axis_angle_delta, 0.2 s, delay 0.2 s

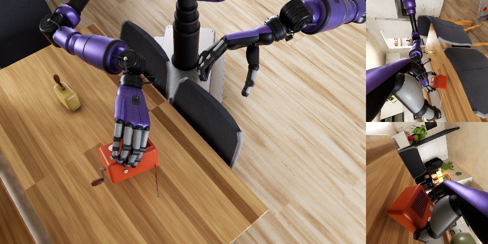R 1041 -129 151, 55 -32 -77, 79 51 35, 135, tips 26 2 218, 37 163 220, 7 164 220, -21 159 213, -48 162 189. L 817 228 337, 75 -25 -61, 33 94 1, 138, tips 26 1 218, 37 -163 219, 7 -164 219, -22 -164 212, -48 -167 187. Camera 1614 158 1330, -52 -6 -85, -12 99 0

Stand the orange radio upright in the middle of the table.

right position: -3.5 -5.9 -0.1; rotation: 0.44 -0.75 -0.49 14.6; gripper: 12.0; thumb: -0.1 2.4 0.1; index: 0.0 -1.2 0.1; middle: 0.0 -0.8 0.0; ring: 0.0 -0.3 0.1; little: 0.0 0.1 0.0
left position: -0.1 0.0 0.1; rotation: 0.49 -0.46 0.74 0.2; gripper: 13.8; thumb: 0.0 -0.1 0.0; index: 0.0 0.0 0.0; middle: 0.0 0.0 0.0; ring: 0.0 0.0 0.0; little: 0.0 0.0 0.0
